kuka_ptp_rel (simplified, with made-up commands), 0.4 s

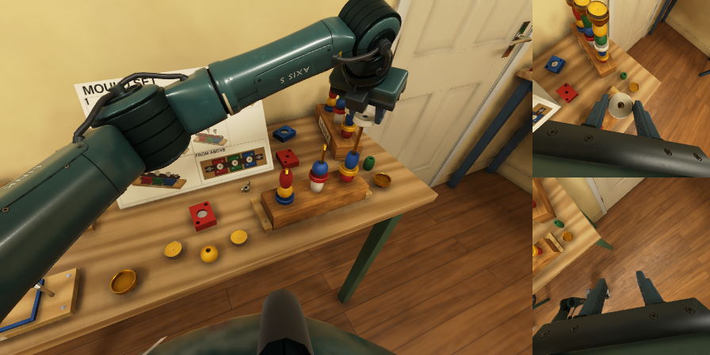R joints 114 83 -87 89 -89 102 6, 423 -522 301, 25 0 -97, 0 -100 0, 51. L joints 87 -9 -71 62 -121 77 34, 569 -172 245, 46 -33 -83, -58 -82 1, 43. Torso joints 420. Base. Camera 111 4 501, 71 4 -70, 5 -100 0

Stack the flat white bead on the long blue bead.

L: PTP_REL {A1 -3.40, A2 0.85, A3 -2.35, A4 1.40, A5 -2.08, A6 -2.76, A7 1.20}
L: GRIP(36.7)
